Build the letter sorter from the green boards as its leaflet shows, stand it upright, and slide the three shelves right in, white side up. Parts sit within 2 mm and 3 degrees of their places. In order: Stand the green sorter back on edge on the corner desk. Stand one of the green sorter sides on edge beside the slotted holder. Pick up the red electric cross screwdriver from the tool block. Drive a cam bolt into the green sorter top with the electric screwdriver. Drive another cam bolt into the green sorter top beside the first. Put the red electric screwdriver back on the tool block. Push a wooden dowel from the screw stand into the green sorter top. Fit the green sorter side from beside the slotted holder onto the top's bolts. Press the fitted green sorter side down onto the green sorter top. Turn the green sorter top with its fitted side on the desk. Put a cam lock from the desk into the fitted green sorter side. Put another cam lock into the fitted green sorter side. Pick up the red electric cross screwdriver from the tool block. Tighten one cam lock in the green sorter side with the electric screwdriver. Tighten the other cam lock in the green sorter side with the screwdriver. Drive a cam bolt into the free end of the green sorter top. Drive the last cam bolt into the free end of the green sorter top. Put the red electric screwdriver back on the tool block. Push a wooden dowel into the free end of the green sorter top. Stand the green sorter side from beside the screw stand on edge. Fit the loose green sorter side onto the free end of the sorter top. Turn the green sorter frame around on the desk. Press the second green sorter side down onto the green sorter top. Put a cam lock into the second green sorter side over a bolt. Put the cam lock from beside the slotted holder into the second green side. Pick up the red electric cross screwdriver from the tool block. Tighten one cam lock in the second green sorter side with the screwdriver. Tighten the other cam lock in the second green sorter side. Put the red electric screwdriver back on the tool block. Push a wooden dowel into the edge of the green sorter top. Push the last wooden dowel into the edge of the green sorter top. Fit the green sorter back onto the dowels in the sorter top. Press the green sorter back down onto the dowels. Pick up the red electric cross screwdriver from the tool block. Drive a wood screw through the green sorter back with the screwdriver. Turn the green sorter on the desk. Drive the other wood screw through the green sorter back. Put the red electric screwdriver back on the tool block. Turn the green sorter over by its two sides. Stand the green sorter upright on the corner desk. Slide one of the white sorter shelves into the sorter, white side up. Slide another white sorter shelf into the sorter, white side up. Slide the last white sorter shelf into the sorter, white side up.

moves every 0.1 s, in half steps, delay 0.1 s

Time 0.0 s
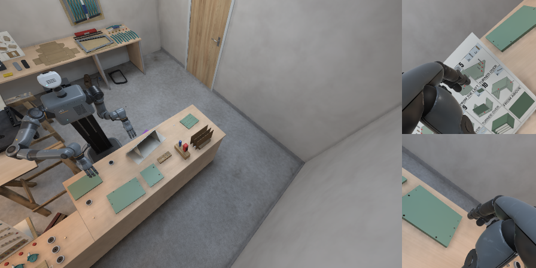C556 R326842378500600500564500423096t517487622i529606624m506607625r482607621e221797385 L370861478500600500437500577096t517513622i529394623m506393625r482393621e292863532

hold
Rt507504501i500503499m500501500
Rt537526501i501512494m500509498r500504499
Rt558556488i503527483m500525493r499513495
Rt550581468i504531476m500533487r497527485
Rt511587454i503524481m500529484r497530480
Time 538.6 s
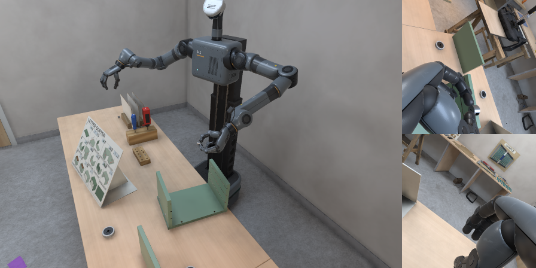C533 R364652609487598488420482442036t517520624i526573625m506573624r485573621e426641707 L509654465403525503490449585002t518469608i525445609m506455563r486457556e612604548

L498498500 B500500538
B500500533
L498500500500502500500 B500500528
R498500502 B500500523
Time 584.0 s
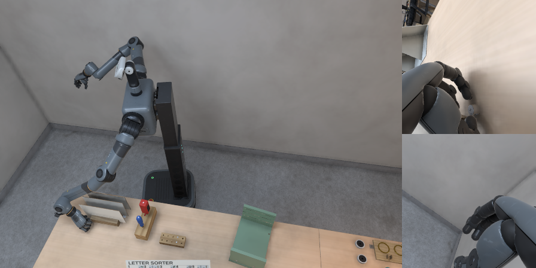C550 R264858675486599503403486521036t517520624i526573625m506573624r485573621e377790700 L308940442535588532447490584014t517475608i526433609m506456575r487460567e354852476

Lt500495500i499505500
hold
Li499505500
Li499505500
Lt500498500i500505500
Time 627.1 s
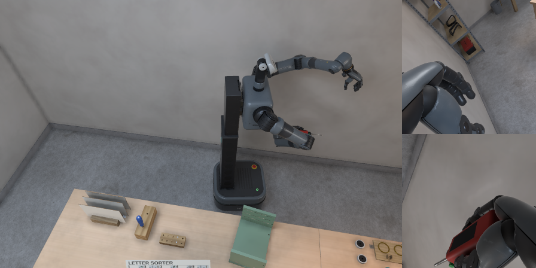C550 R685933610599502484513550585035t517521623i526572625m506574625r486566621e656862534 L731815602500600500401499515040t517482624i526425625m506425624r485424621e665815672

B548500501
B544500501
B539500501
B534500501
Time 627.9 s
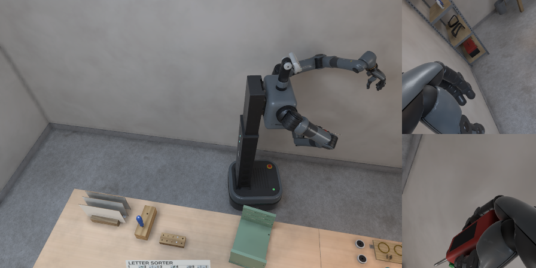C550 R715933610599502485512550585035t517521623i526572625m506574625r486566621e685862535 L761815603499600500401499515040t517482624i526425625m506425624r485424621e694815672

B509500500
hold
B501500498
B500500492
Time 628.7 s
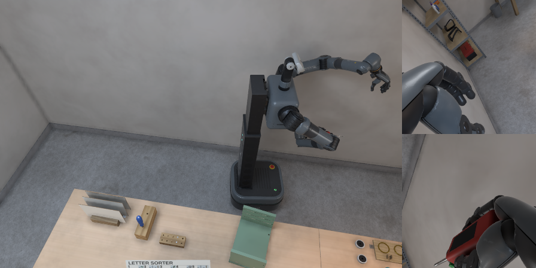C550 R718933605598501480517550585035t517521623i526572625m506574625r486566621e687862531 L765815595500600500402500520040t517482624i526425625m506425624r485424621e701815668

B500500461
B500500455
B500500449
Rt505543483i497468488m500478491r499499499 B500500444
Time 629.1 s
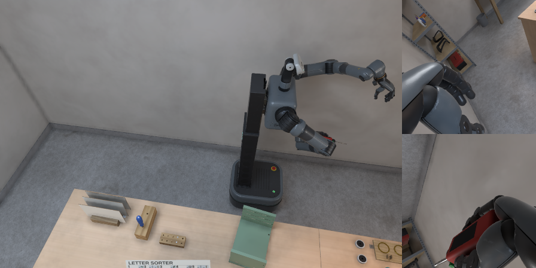C550 R718933588594501466529550581035t517521623i526572625m506574625r486566621e675861519 L762815572500600500406500534040t517482624i526425625m506425624r485424621e711815652

L498498496 B500500440
R499498499 B500500436
B500500431
R499498499500502500500 B500500428
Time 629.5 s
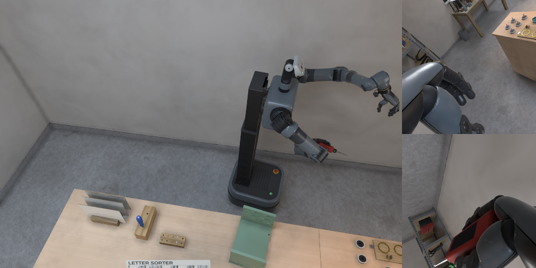C550 R714933566585501448544550574035t517521623i526572625m506574625r486565620e659861507 L754815541500600501415500552040t517482624i526425625m506425624r485424621e720815631

B500500425
B500500422
B500500419
L497500500500502500500 B500500417
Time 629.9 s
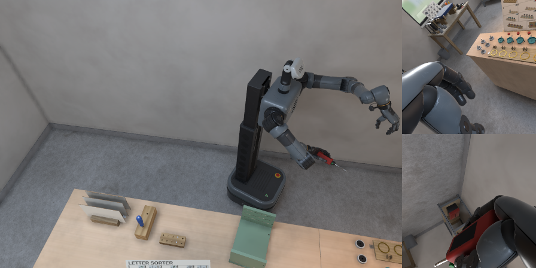C550 R704933542570502429561550561035t517521623i526572625m506574625r486565620e636862498 L737815508500600501429499570040t517482624i526425625m506425624r485424621e724815603

B500500416
B500500415
B500500415
L499498501 B500500415
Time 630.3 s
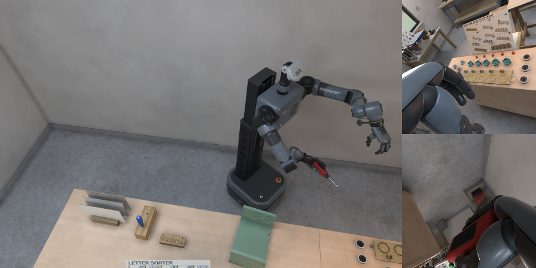C550 R686933519550502413574550544035t517521623i526571625m506574625r486565620e609862493 L709815478500600501450499587040t517482624i526425625m506425624r485424621e721815573

B500500416
B500500417
B500500418
B500500421
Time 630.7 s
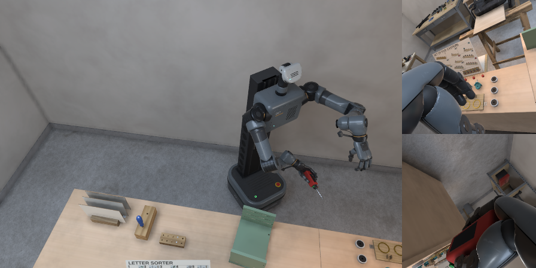C550 R666933503529502404582550526035t517521623i526571625m506574625r486565620e589862495 L680815458500600501471499596040t517482624i526425625m506425624r485424621e714815552

B500500424
Rr499500500 B500500427
B500500431
B500500435
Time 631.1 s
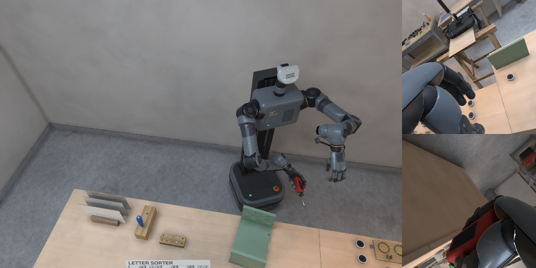C550 R643933492507502400586550507035t517521623i526572625m506574625r486566620e565862502 L646815445500600501493499600040t517482624i526425625m506425624r485424621e700815528

B500500439
B500500443
B500500448
B500500454
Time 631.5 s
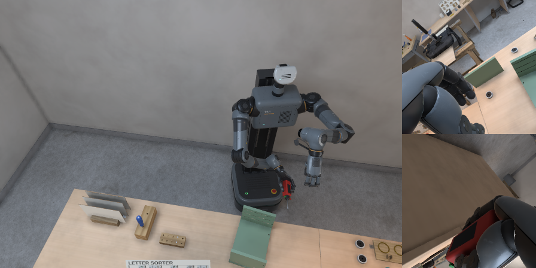C550 R621933487487502401586550489035t517521623i526572625m506574625r486566620e544862513 L614815440501600501513499599040t517482624i526425625m506425624r485424621e682815508

R501498501 B500500460
L504498501 B500500465
B500500471
B500500477
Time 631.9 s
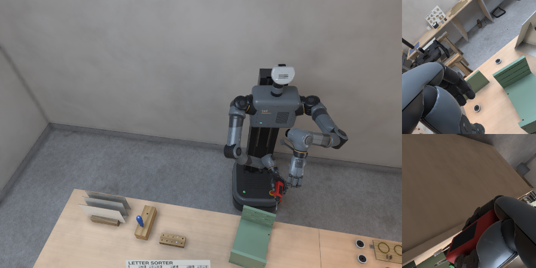C550 R608932486476502403584550480035t517521623i526572625m506574625r486566620e535862521 L597815440501600500524499597040t517482624i526425625m506425624r485424621e672815500

R501500501 L501500501 B500500484
R504500501r499499500 L504500501499498501500 B500500490
Rr499499500
Rr499499500 L501500501500500500500
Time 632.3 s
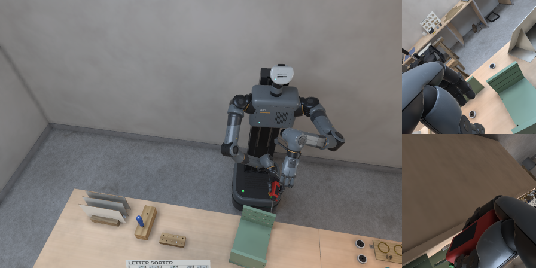C550 R605933486472502404583550477035t517521623i526572625m506574625r486566620e533862523 L592815441500600500527500596040t517482624i526425625m506425624r485424621e669815498

R500498500r499500500
R499498501499498499500r499500500
Rr499500500
R500498500500500500500r499499500
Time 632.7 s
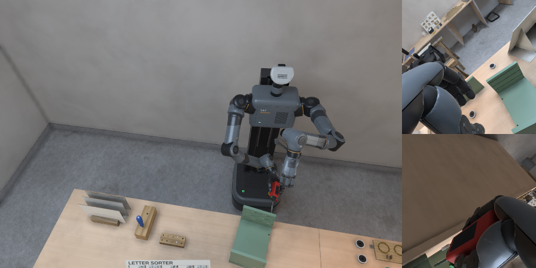C550 R605933486473501404584550477035t517521623i526572625m506574625r486566621e533862523 L592815441500600500527500596040t517482624i526425625m506425624r485424621e669815498

Rr499499500
Rm500478490r499500500
Rr499500500
Rr499500500
Rr499500500 L499502501
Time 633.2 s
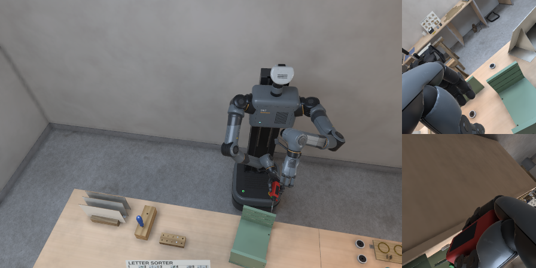C550 R605933486473501404584550477035t517521623i526571625m506573624r486566621e533862523 L592815441500600500527500596040t517482624i526425625m506425624r485424621e669815498

R499498499r499500500 L497516500
R496498496r499500500 L496536499
R494498495500502500500r499499500 L491562495500502500500
R494500492r499499500 L488582492
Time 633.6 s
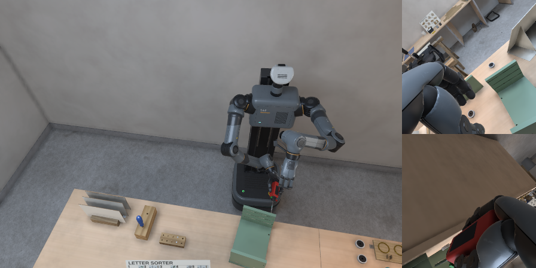C550 R605932485473501404583550477035t517521623i526571625m506573624r486566621e533862523 L591821440500600500527500596040t517482624i526425625m506425624r485424621e669817498

R492500491500504500500r499500500 L488598492500502500500
R488498489r499500500 L485604492500504500500
R488498489500504500500r499500500 L485606492
R488498487r499500500 L484608494500504500500e509546508
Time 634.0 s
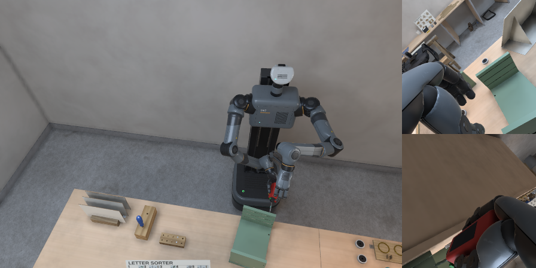C550 R602933483471501404583550475035t517521623i526571625m506573624r486566621e532861523 L588842438501600500529500596040t517482624i526425625m506425624r485424621e671828499

R488500487500504500500r499500500 L484606494
R489498488r499500500 L485606492499502501500
R491498492500502500500r499500500 L485608492499502501500
R491498492500502500500r499500500 L487606491500504500500
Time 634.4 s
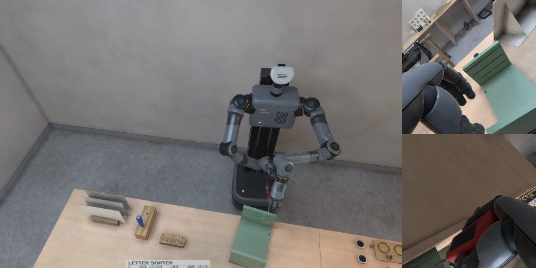C550 R600932480468501405582550473035t517521623i526571625m506573624r486566621e531861523 L585866436500600500531500595040t517482624i526425625m506425624r485424621e672839500

R493500493500504500500t506543483r499500500 L487596494
R494498495r499499500 L488582495499502501500e495530509
R496498496r499499500 L493560496
Rr499500500 L497536497
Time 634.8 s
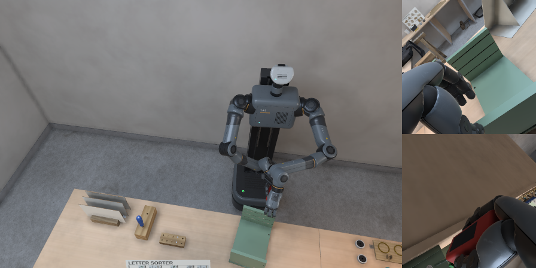C550 R598933479466501406582550472035t517521623i526571625m506573624r486565621e530860523 L582888435500600500534500594040t517482624i526425625m506425624r485424621e670848503

R499498499r499500500 L497518500
Rt505543483r499500500
Rr499500500
Rr499500500
Rr499500500
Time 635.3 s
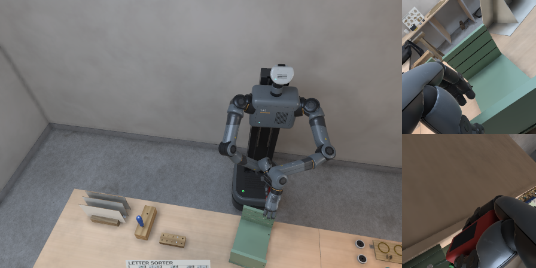C550 R598932478466501406582550472035t517521623i526571625m506573624r486566621e530860523 L582890435500600500533500594040t517482624i526425625m506425624r485424621e669850503

Rr499500500
R501500501r499500500
Rr498500500
R501498501r498500500
Rr498500500
Rr498500500
Rr498500500
Rr498500500 L503510503t500495500i500505500m500505500r500505500
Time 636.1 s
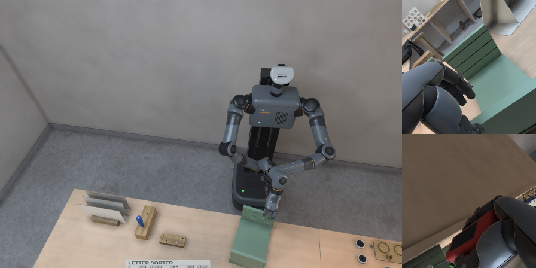C550 R598933479466501406582550472035t517521623i526571625m506573624r486566621e530860523 L582890435500600500533500594040t517482624i526425625m506425624r485424621e669850503

Rr498500500 L506528505t501488498i499508499m500503500
Rr498499500 L506544505t500498500i500503500r500502500
Rr498499500 L503556503t500495499i500504499m500502499r500502500
Rr498500500 L500562500t499502501i500499500m500502500
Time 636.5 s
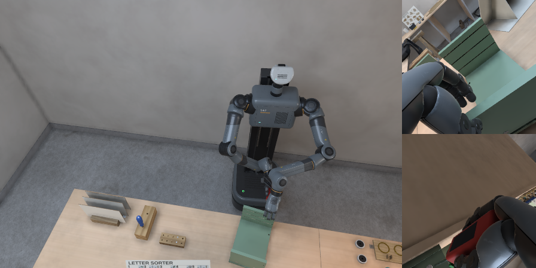C550 R598932479467501406582550472035t517521623i526571625m506573624r486565621e530860523 L583897435500600500533500594029t517475623i526431625m506428624r485428621e670852504

Rr498500500 L500564500m500501500
Rr498500500 L500558503
Rr498500500 L501546501t500501500e496512504
Rr498500500 L501528501499500499500
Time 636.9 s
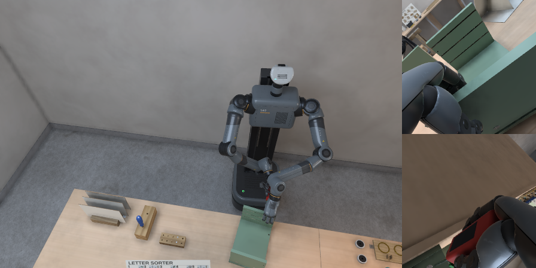C550 R598933479466501406582550472035t517521623i526571625m506573624r486566621e530860523 L583911435500600500533500594030t517476624i526431624m506430624r485430621e668858507

Rr498500500 L500510500
Rr498500500 L499502501
Rr498500500
Rr498499500
Rr498499500
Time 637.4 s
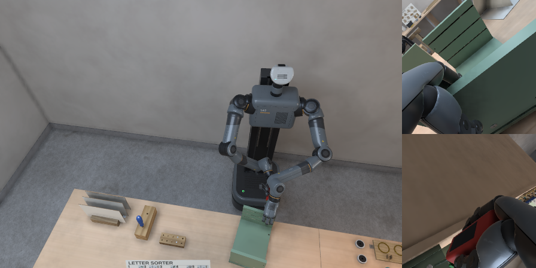C550 R598932479466501406582550472035t517521623i526571625m506573624r486565621e530860523 L583913435501600500533500594030t517477624i526430624m506430624r485430621e668858507

Rr498500500 Lt500497500i500502500m500502500r500503500
Rr498500500 Lt500494500i500504500m500504500r500506500
Rr498500500 Li500504500m500504500
Rr498500500 Lt500495500i500504500m500504500r501506500
Rr498500500 Lt500496500i500504500m500504500r501506500
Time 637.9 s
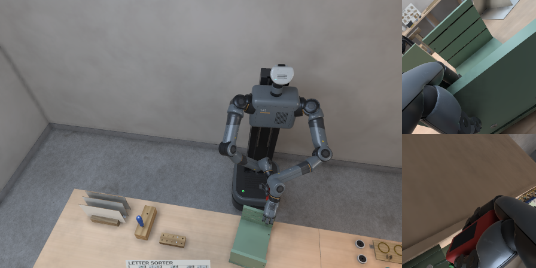C550 R598933479466501406582550472035t517521623i526571625m506573624r486566621e530860523 L583913435501600500533500594020t517471624i525435625m506434624r486436621e668858507

Rr498500500 Lt500495500i500504500m500504500r501506500
Rr498500500 Lt500495500i500504500m500505500r500501499
Rr498500500 Lt500498500i500505500m500505500
Rr498500500 L501506501t501491497i500504498m500502499r500503499
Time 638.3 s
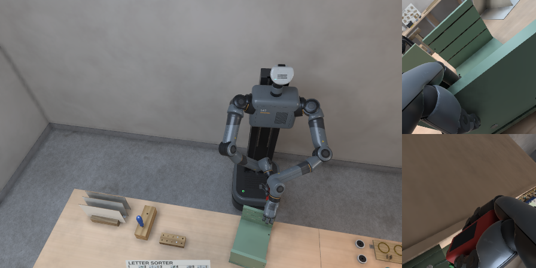C550 R598933479466501406582550472035t517521623i526571625m506573624r486566621e530860523 L583913435501600500534500594013t516468624i525438625m506438625r486438621e668858507

Rr498500500 L501512501t503473489i499514495m500506497r500504499
Rr498500500 L500516503t506458477i498523489m500511494r500506498
Rr498500500 L501518501t508454472i498526488m500513494r501508497
Rr498500500 L501522501
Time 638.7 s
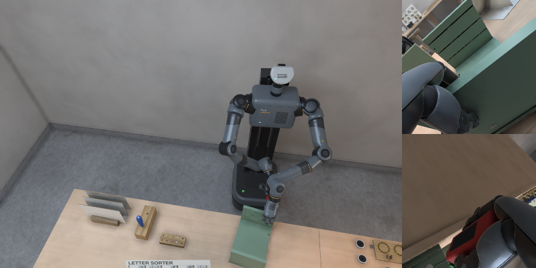C550 R598932479467501406582550472035t517521623i526571625m506573624r486566621e530860523 L583913435500600499534501594009t516465623i525439624m506439624r486439621e668859507

Rr498500500 L501526501m500513494
Rr498500500 L501528501503500500500i498526487
R500500497501500499500r498500500 L503530500r501507498
Rr498500500
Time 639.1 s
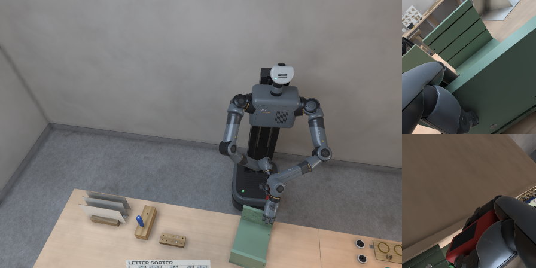C550 R599932479467501406582550472035t517521623i526571625m506573624r486566621e530860523 L583913435500600498534502594009t516465623i525439624m506439624r486439621e668859507

Rr498500500 L503532500
Rr498500500
Rr498500500
Rr498500500
Rr498500500
Rr498500500
Rr498500500
Rr498500500
Rr498500500
Rr498500500
Rr498500500
Rr498500500
Rt504543483r498500500
Rr498500500
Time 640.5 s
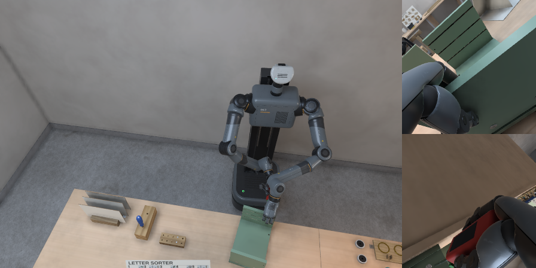C550 R599932479466501406582550472035t517521623i526571625m506573624r486566621e530860523 L583913435500600498534502594009t516465623i525439624m506439624r486439621e667859507

R497502495t505543483r498500500
R491502486r498500500
R487502478m500478491r498499500
R486502474503498500500r498499500
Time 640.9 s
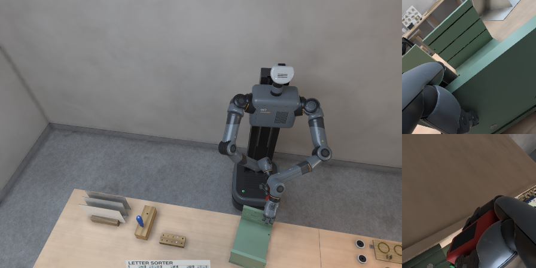C550 R597932478466501406582550472035t516521623i526571625m506574624r486566621e529860523 L583913435500600498534502594009t516465623i525439624m506439624r486439621e667859507

R486502474r498500500e494482492
R487502475r498500500
R492502479r498500500
R495502488r498500500
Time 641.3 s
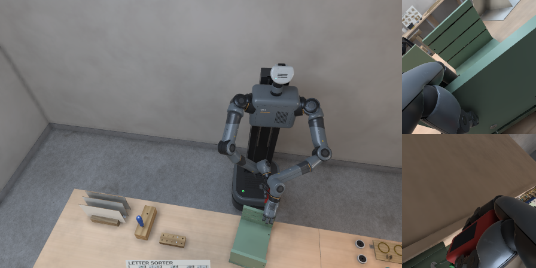C550 R595932473467502406582550473035t516521623i526571625m506574624r486566621e528857522 L583913435500600498534502594009t516465623i525439624m506439624r486439621e667859507

Rr498500500
Rt506543483r498500500
Rr498499500
Rr498499500
Rr498500500
R498504493r498500500
R498506490r498500500
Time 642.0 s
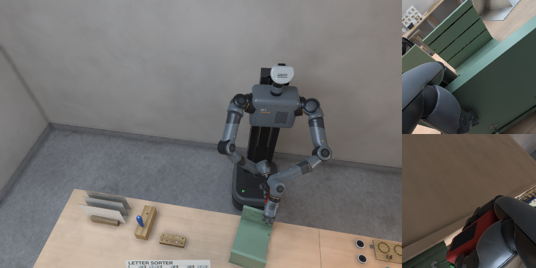C550 R595932473467502406582550473035t516521623i526571625m506574624r486566621e528857522 L583913435500600498534502594009t516465623i525439624m506439624r486439621e667859507

Rr498500500
Rr498500500
Rr498500500
Rr498500500
Rr498500500
Rr498500500
R498502493r498500500
R498502490r498500500
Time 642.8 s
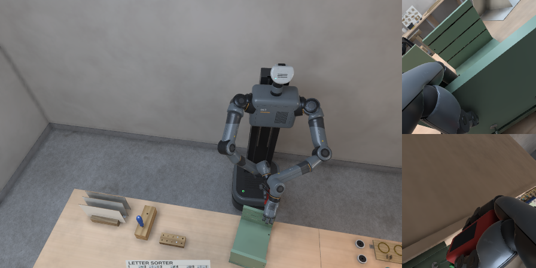C550 R595933472467502406582550473035t516521623i526571625m506574624r486566621e528857522 L583913435500600498534502594009t516465623i525439624m506439624r486439621e667859507

R497502489t506543483r498500500
R495502488r498500500
R493502483r498500500
R498502496r498500500
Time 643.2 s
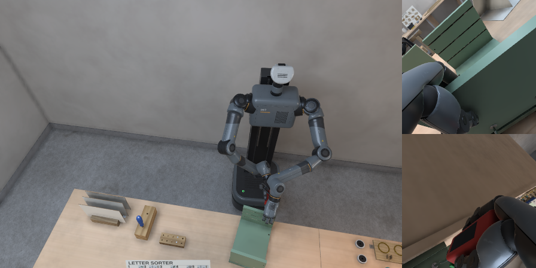C550 R595933472468502405582550473035t516521623i526571625m506574624r486566620e528857522 L583913435500600498534502594009t516464623i525439624m506439624r486439621e667859507

Rr498500500
Rr498500500
Rr498500500 L501532501
Rr498500500
Rr498500500
R497502495r498500500
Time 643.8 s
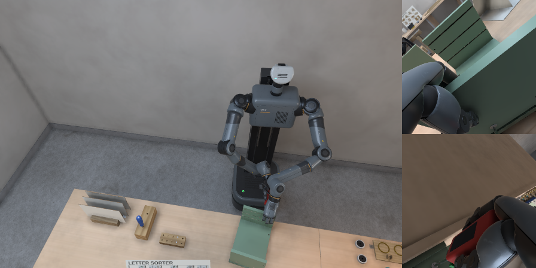C550 R595933472468502405582550473035t516521623i526571625m506574624r486566620e528857522 L583913435500600498534502594009t516464623i525439624m506439624r486439621e667859507

R495502490r498500500
R494502486r498500500
R493502483r498500500
R490502478r498500500
